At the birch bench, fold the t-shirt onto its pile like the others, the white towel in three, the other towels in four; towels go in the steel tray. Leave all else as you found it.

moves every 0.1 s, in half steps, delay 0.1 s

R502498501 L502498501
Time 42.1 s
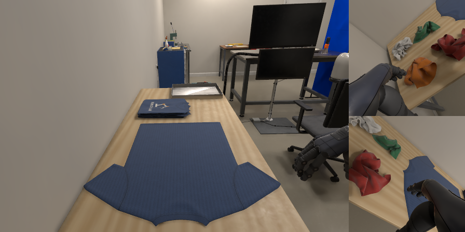C524 R593594355500600500400500506096t515488623i521606624m504606625r487607622l472604602e669601366 L600581251500600500600500494096t515512623i521394624m504394625r487393622l472396602e659598249

B501498500
B503493500
B507486500
B510479500
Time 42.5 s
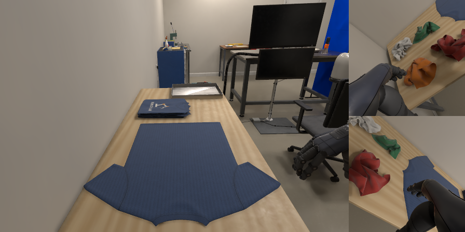C524 R592594357500600500400500506096t515488623i521606624m504606625r487607622l472604602e668601369 L599581254500600501600500494096t515512623i521394624m504394625r487393622l472396602e658598252

B514473500
B517467500
B519461500
B521456500
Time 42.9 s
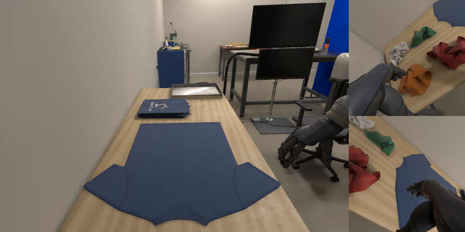C524 R586594372500600500400500506096t515488623i521606624m504606625r487607622l472604602e661601383 L592581269500600500600500494096t515512623i521394624m504394625r487393622l472396602e652598267

B524451500
B526447500
B528443500
B529440500
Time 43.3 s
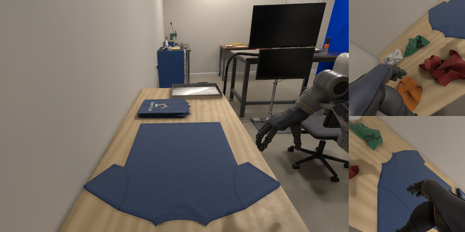C524 R576594396500600500400500506096t515488623i521606624m504606625r487607622l472604602e651601407 L583581292500600500600500494096t515512623i521394624m504394625r487393622l472396602e642598290

B530438500
B531437500
B532437500
B531437500
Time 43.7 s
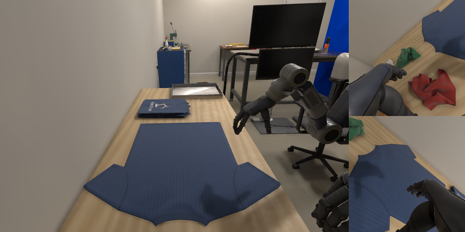C524 R564594425500600500400500506096t515488623i521606624m504606625r487607622l472604602e640601435 L571581321500600500600500494096t515512623i521394624m504394625r487393622l472396602e630598319

B531438500
B530439500
B529441499
B527445499
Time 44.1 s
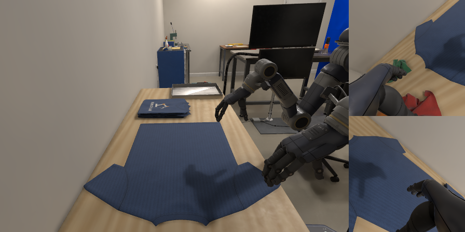C524 R552594452500600500400500506096t515488623i521606624m504606625r487607622l472604602e628601463 L559581349500600500600500494096t515512623i521394624m504394625r487393622l472396602e618598346

B525449500
B523453500
L504500495 B521458500
B518463500
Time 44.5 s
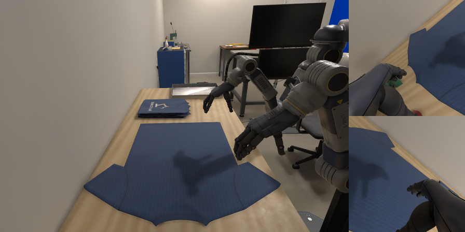C524 R543594474500600500400500506096t515488623i521606624m504606625r487607622l472604602e619601484 L550581371500600500600500494096t515512623i521394624m504394625r487393622l472396602e609598368

B515469500
B512476500
B509482500
B505489500
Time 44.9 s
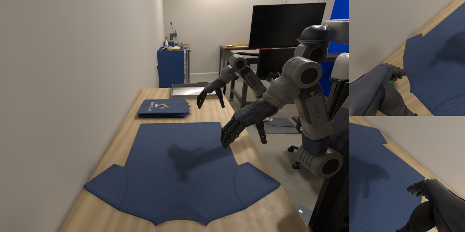C524 R538594486500600500400500506096t515488623i521606624m504606625r487607622l472604602e614601496 L545581383500600500600500494096t515512623i521394624m504394625r487393622l472396602e604598379

hold
hold
R504498495
hold
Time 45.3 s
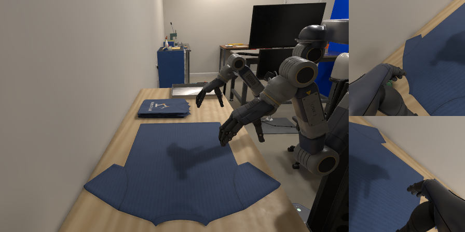C524 R539594486500600500400500506096t515488623i521606624m504606625r487607622l472604602e614601497 L545581383500600500600500494096t515512623i521394624m504394625r487393622l472396602e604598380

hold
hold
hold
hold
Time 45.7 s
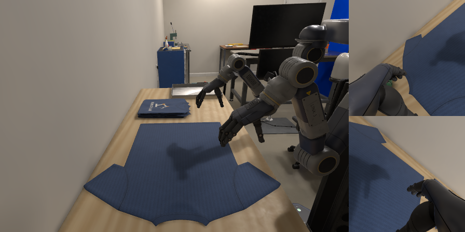C524 R538594487500600500400500506096t515488623i521606624m504606625r487607622l472604602e614601497 L545581383500600500600500494096t515512623i521394624m504394625r487393622l472396602e604598380

hold
R506486537500508500500
R507472577500516500500
R509466593500518500500
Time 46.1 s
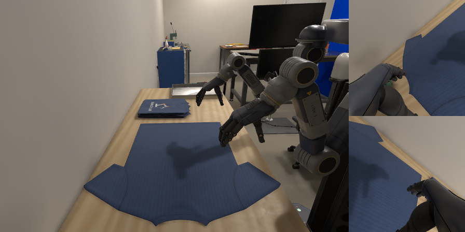C524 R539591494500600500401500512096t515488623i521606624m504606625r487607622l472604602e613600499 L545581383500600500600500494096t515512623i521394624m504394625r487393622l472396602e604598380

R510466591500518500500
R509466588500518500500
R509466588500518500500
R509466588500518500500
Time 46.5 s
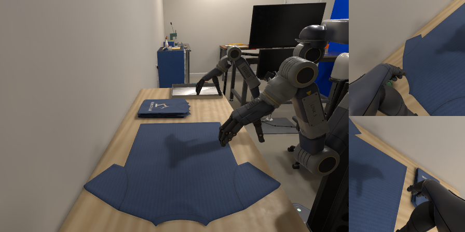C524 R540584514500600499403500526096t515488623i521606624m504606625r487607622l472604602e608596505 L545581383500600500600500494096t515512623i521394624m504394625r487393622l472396602e604598380

R509466588502518501500
R508466590502518501500
R510466591500518500500
R511466589500518500500
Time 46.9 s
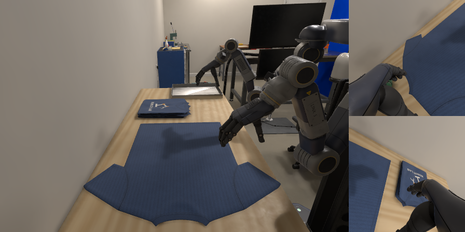C524 R541577534500600499408500539096t515488623i521606624m504606625r487607622l472604602e604591512 L545581383500600500600500494096t515512623i521394624m504394625r487393622l472396602e604598380

R510466586500518500500
R510466586502518501500
R509466588502518501500
R509466588500518500500
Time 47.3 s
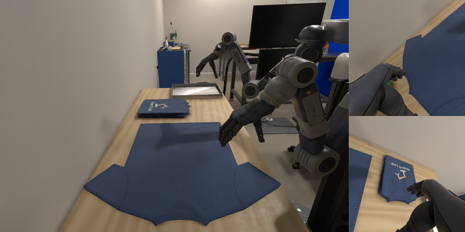C524 R543570554500600500414500551096t515488623i521606624m504606625r487607622l472604602e600583521 L545581383500600500600500494096t515512623i521394624m504394625r487393622l472396602e604598380

R509466588500518500500
R509466588502518501500
R510466586502518501500
R510466586502518501500
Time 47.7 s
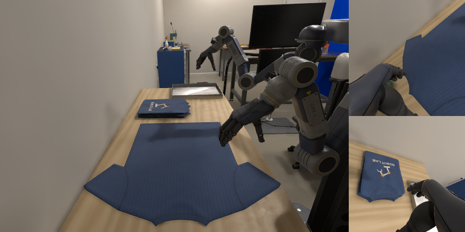C524 R544563573500600499422501562096t515488623i521606624m504606625r487607622l472604602e598574530 L545581383500600500600500494096t515512623i521394624m504394625r487393622l472396602e604598380

R510468580502518501500
R508480549
R505492515
hold
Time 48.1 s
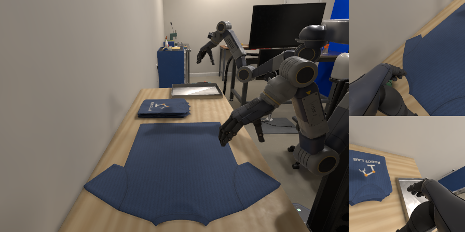C524 R545559585500600500427500568096t515488623i521606624m504606625r487607622l472604602e598568535 L545581383500600500600500494096t515512623i521394624m504394625r487393622l472396602e604598380

hold
R502498496
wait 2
R503496497
hold
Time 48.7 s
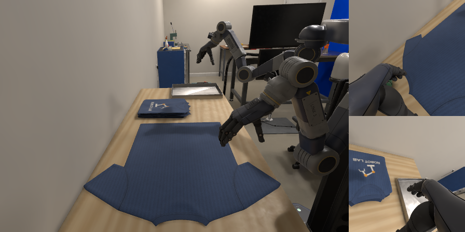C524 R545558585500600500427500568096t515488623i521606624m504606625r487607622l472604602e598568535 L545581383500600500600500494096t515512623i521394624m504394625r487393622l472396602e604598380

hold
hold
R505522478500488500500t500508501i500492501m500492500r500492500l500494503 L514514504t500492501i500508501m500508500r500508500l500506503
R507546457500474500500t500512501i500488501m500488500r500488500l500491505 L525530508t500489501i500512501m500512500r500512500l500509505
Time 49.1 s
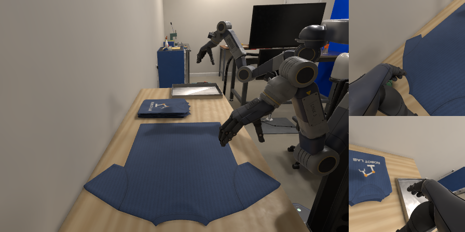C524 R545560583500600500424500565096t515489624i521604625m504605625r488605622l472603603e598570534 L546582384500600500600500494096t515510624i521396625m504395625r487395622l472397603e605599381

R508554449500468500500t500511501i500487501m500488500r500488500 L530538510t500488501i500513501m500512500r500512500
R509550452499466502500t500512500i500489500m500488500r500488500l501494503 L530536510500498500500t500488500i500511500m500512500r500512500l501506503
R509552452499466502500t500512500i500489500m500488500r500488500l501492503 L528536511t500488500i500512500m500512500r500512500l501508503
R507552451500466500500t500512500i500489500m500488500r500488500l501490502 L528536511t500488500i500511500m500512500r500512500l501510502
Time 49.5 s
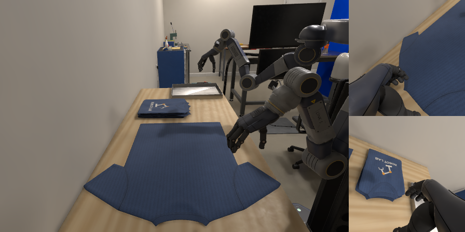C524 R547572572499600500410499544067t515505624i521587626m504588625r488588622l472593608e603581529 L552591386500600500600500495067t515495624i521413626m504412625r488411622l472407608e616605383

R507552451500468500500t500512500i500489500m500488500r500488500l500489501 L528536510t500488500i500511500m500512500r500512500l500511501
R507552451498468499500t500501500i500500499m500499500r500494500l500492500 L528536510t500492500i500503500m500502500r500505500l500508500
R509554452498466499500t500508499i500496499m500498499r500495500l499493500 L528536510t500499500i500502500m500502500r500502500l500502500
R508552454500466500500t500501500i500496500m500496500r500497500l500497500 L528536510500498500500t500501500i500502500m500501500r500502500l500503500
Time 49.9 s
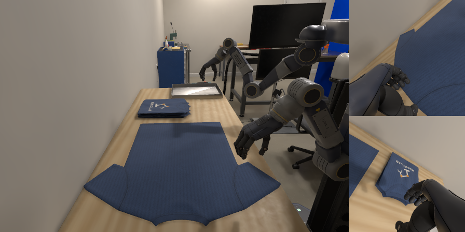C524 R548584562500600500402500520052t515514624i521580625m504581625r488578622l473581609e609590523 L557599389500600500600500495049t515484624i521421626m504420625r488421622l473418609e628609386

R507552453500468500500t500504500m500495500r500497500l500496500 L528536510t501489498i500509499m500506499l500503500
R507552451500468500500t500502500m500496500 L528536511t500498500i500502500m500503500
R507554451500468500500t500510499i500496500 L528536511t500492499i500504499m500503499
R509552452500468500500t501520496i500491498m500496499 L528536510t499504500i500497500m500499500
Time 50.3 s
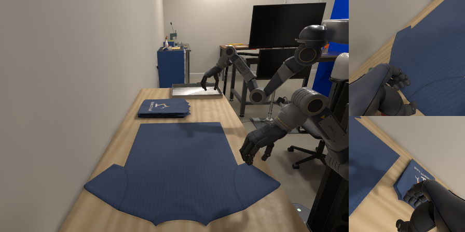C524 R550596552500600500400500496040t515519624i521574625m504576625r488575622l473577609e615597518 L563607391500600500600500496040t515480624i521426625m504424625r488423622l473421609e642611388

R509552452498468499500t500502500i500498500m500499500 L530536510t500503500
R507552453498466499500t500494501i500503500 L528536510500498500500m500499501
R507552453500466500500 L528536510t500502501
R507552451500468500500 L528536511
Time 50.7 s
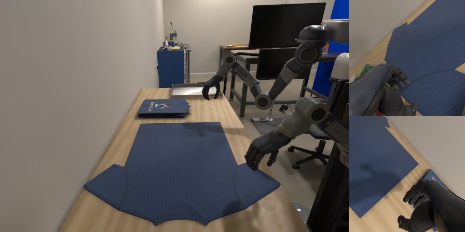C524 R551608541500600500404500471037t515521624i521574625m504574625r488575622l473577609e621602513 L569615394500600500600500497044t515483624i521424625m504423625r488423622l473421609e656610390

R507552451500468500500 L528536511
R508554454499468502500t500499500 L528536510
R508554454499468502500 L528536510
R507552451500468500500 L528536510500498500500
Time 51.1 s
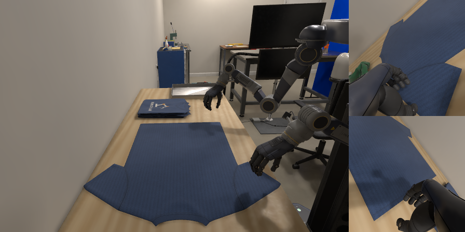C524 R552620531499600500414499448040t515520624i521574625m504574625r488575622l473577609e627605509 L575623397500600500600500497044t515483625i521424625m504423626r488423622l473421609e669607391

R507552451500466500500 L528536511
R508548456500468500500 L526534511
R504530474500482500500 L517520505
R502508490 L508506501
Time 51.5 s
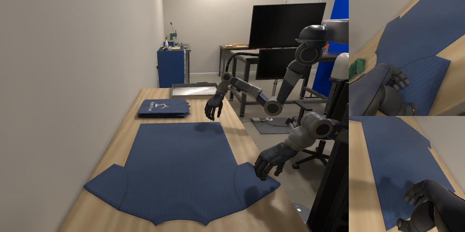C524 R554630522500600500427500431040t515520624i521574625m504574625r488575622l473577609e630607506 L580630399501600500600499497044t515483625i521424625m504423626r488423622l473421609e679604392

hold
hold
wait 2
R504498502
L502498496
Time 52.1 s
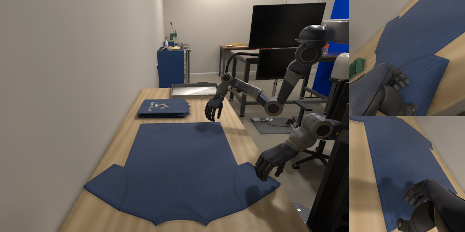C524 R554630522500600500427500431040t515520624i521574625m504574625r488575622l473577609e630607506 L580630399501600500600499497044t515483625i521424625m504423626r488423622l473421609e679603392

hold
hold
R500500500
hold
R502506501 L502506501
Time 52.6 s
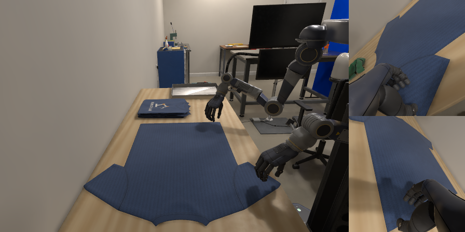C524 R554630523500600500427500432040t515520624i521574625m504574625r488575622l473577609e630607506 L580630398501600500600499497044t515483625i521424625m504423626r488423622l473421609e679603392

R504516500500498500500 L502518501501500503500
R504526500 L502528501
R504528500 L502530501
R502522501 L502522501500498500500
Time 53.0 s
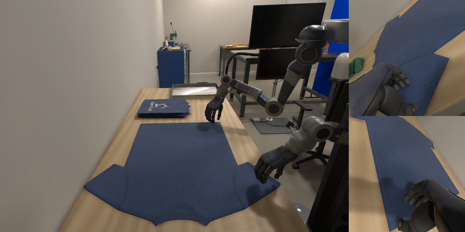C524 R554634523500600500428500431040t515520624i521574625m504574625r488575622l473577609e632607506 L580634399500600500600500497044t515483625i521424625m504423626r488423622l473421609e681602392

hold
hold
R503498499
hold
R503500499 L502502501
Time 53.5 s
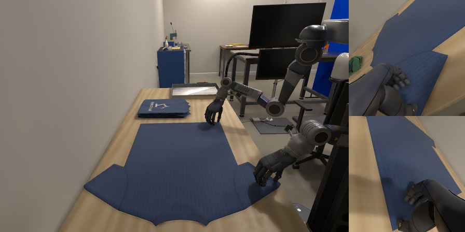C524 R554636523500600500428500431040t515520624i521574625m504574625r488575622l473577609e632608506 L580636399500600500600500498044t515483625i521424625m504423626r488423622l473421609e682602392

R503504499 L502504501
R501506498 L503506499
R501506498 L501508498
R503504499 L501508498
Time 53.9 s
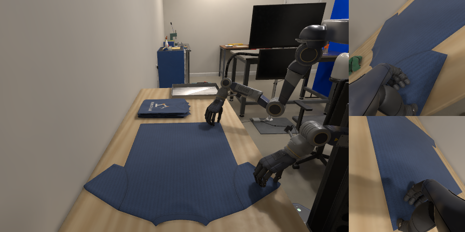C524 R554637523500600500428500431040t515520624i521574625m504574625r488575622l473577609e632608505 L580637399500600500600500498044t515483625i521424625m504423626r488423622l473421609e682602392

R503504499 L501506498
L503506499
R503504499
Li500499501
Ri500500501m500500501
hold
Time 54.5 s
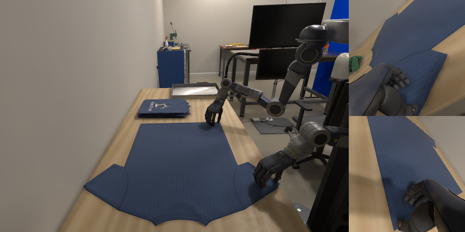C524 R554638523499600500428500431040t515520624i521575625m504574625r488575622l473577609e632608505 L580638399499600500600501498044t515483625i521424626m504424625r488423622l473421609e682602392

Rt500499501 Li500499500
hold
Lt500500499
Li500498500
hold
R501504498t500506500i500493500m500494500r500495500l500495500 L501506498t500496500i500505500m500505500r500505500l500505500
R499504497 L498506499
R498504495t500507499i500493499r500495500l500495500 L496506498i500506500m500505500r500505500l500505500
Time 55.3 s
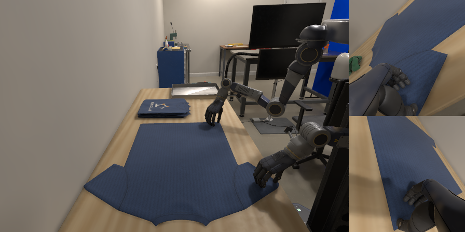C524 R554637523500600500428500431033t515522625i521570626m504570626r488572622l472573609e632608505 L579638399499600500600501498039t515481624i521427626m504427625r488427622l473425609e682602392

R496504494t500507499i500492499m500494499r500495500l500495500 L496506498t500496501i500506500m500505500r500505500l500505500
R498504495m500494500r500495500l500495500 L496506498i500506500m500505500r500505500l500505500
R498504495i500495500m500495500r500495500l500495500 L496506498t500496500i500506500m500505500r500505500l500505500
R498504495t500503500i500495500m500495500r500495500l500495500 L496506500t500494500i500506500m500505500r500505500l500505500
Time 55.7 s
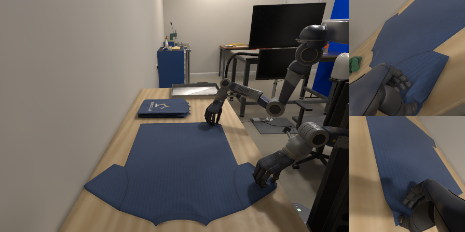C524 R553638522500600500428500431021t515528624i521564625m504564625r488566622l472567609e632608505 L578638399499600500600501498032t515480625i521433626m504432625r488433622l472431609e680603392

R496504494t500503500i500495500m500495500r500495500l500495500 L496506500t500493500i500506500m500505500r500505500l500505500
R496504494t500504500i500495500m500495500r500495500l500495500 L496506498t500494500i500507500m500505500r500505500l500505500
R498506495t500504500i500495500m500495500r500495500l500495500 L498506499t500493500i500507500m500505500r500505500l500505500
R498506495t500504500i500495500m500495500r500495500l500495500 L496506498t500493500i500507500m500505500r500505500l500505500
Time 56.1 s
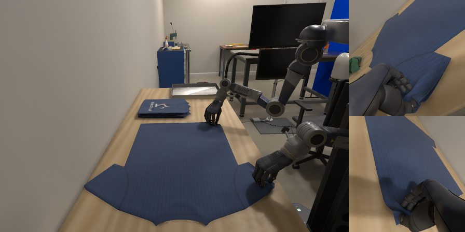C524 R552638521499600500428500431012t515531624i521558626m504558625r488560622l472561609e631607505 L577638399499600500600501498020t515474625i521440626m504438625r488439622l472437609e678604392

R498504495t500505500i500494500m500495500r500494500l500495500 L496506500t500493499i500508499m500505500r500505500l500505500
R498506495t501505500i500494500m500495500r500494500l500495500 L496506500t500493499i500508499m500505500r500505500l500505500
R499506497t501505500i500494499m500495500r500494500l500495500 L496506500t500493500i500508499m500505500r500505500l500505500
Rt500506500i500494499m500495500r500494500l501495500 Lt500495500i500506499m500505500r500505500l500505500
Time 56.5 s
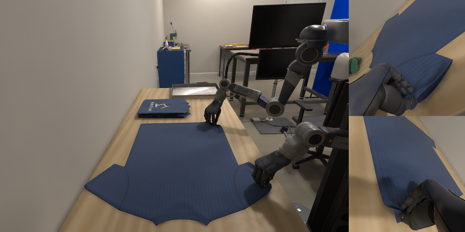C524 R551638520499600500428500431002t515535625i521551626m504553626r488553622l472555609e631607505 L575638399499600500600501498006t515467624i521448626m504444625r488445622l472443609e677604392

Rt500506500m500494500r500494500l501495500 Lt500495500i500505499m500505500r500506500l500505500
R503504499t500503499i500499500m500499499l500495500 Lt500493500m500505500r500506500l501505500
Rt502516494i499492497m500495497l500497500 Lm500505500r500505500l501505500
Rt503528488i498485493m501492495 Lt501495499i500501500m500501500
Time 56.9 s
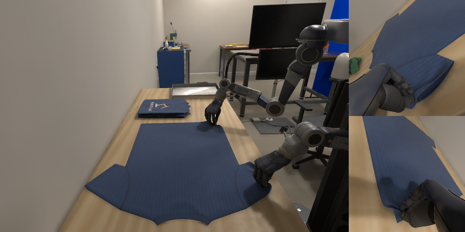C524 R551638520500600500428500431000t515537625i521549625m504550625r488547622l472549609e631607505 L575637399500600500600500498000t514465626i522451625m504449626r487452622l472449609e677605392

Rt505534483i498481491m501489495 Lt502482494i499509497m500505498
R501504498t505529486 L501506498t504470487i498516493m500508495
Rt505528486i497483492 Lt505463482i497520490m501510494
Rm501493496 Lm501509495
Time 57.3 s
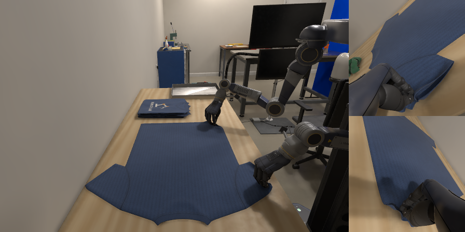C524 R551638520500600500428500431000t513546622i521548625m504547624r488547622l472549609e631607505 L575638399500600500600500498000t513462625i520451625m504451625r488453622l473451609e677605392

hold
hold
hold
Lt505469484
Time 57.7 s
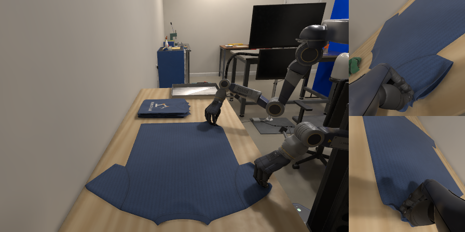C524 R551638520500600500428500431000t513546622i521548625m504547624r488547622l472549609e631607505 L575638399500600500600500498000t513458624i521454624m503450625r488453622l473451609e677605392

hold
R500498500 L499494497i498516492
R496488498 L493476497
R492478499 L487460499
R492474499500498500500 L486454498500502500500
R494474500 L484454498m502511494
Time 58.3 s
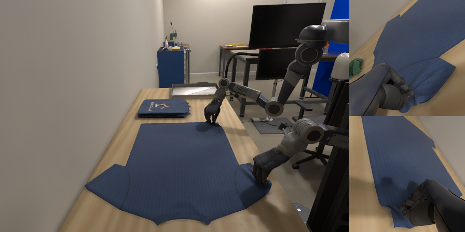C524 R550635520500600500428500431000t513546622i521548625m504547625r488547622l472549609e629607506 L573632399500600500600500498000t513457624i521454624m503449626r488453622l473451609e671607391

R494476500500500500500 L481456499
R491478501 L480458500
R491478501t505517492i499490495m501497497r500504499l500504500 L478458502
R493482501 L482466501
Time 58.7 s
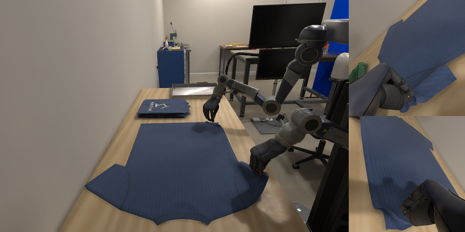C524 R548630520500600500428500430000t513546622i521548625m504547625r488547622l472549609e626605508 L568622399500600500600500498000t512457623i521455624m501449626r488453622l473451609e660610390

L494482500
R503498499t504522489i496486493m500494497
Rt502513493i497491496m500496498
R503498499t501504498i498495498m500499500
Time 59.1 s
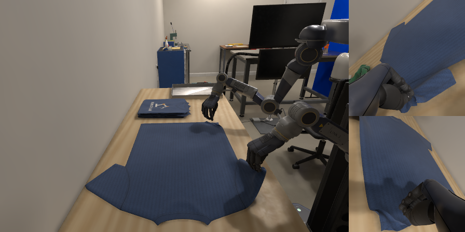C524 R547629520500600500428500430000t514548621i523549625m504549624r488551621l472553609e625605508 L567619399500600500600500497000t512457623i521455624m501449626r488453622l473451609e657610390

Rt501495501i499500500m500501501
Rt500495501
Ri499500500
hold
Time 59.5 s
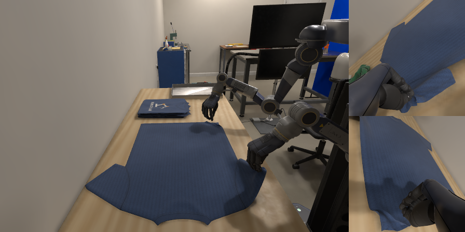C524 R547628520500600500428500430000t514544622i522551626m504549625r488551621l472553609e625605508 L567619399500600500600500497000t512457623i521455624m501449626r488453622l473451609e657610390

Rm499501500
Rt500498500
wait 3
Rm501500500
hold
hold
Ri500499500
Rr500501501
R505500498t500491502i500508502m499509501r499509502l498508501
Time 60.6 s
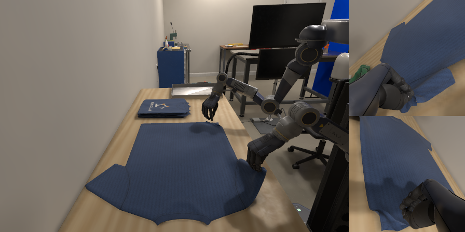C524 R547628520500600500428500430000t513543622i523551626m503550625r488551621l472553609e625605508 L567619399500600500600500497000t512457623i521455624m501449626r488453622l473451609e657610390

R508502497t500477503i502522503m499522502r499521502l498519502
R508502497t501471502i501527501m500531502r500524500l499526500
R506502496t501477500i500525499m501522499r501522499
R506502496i498515497
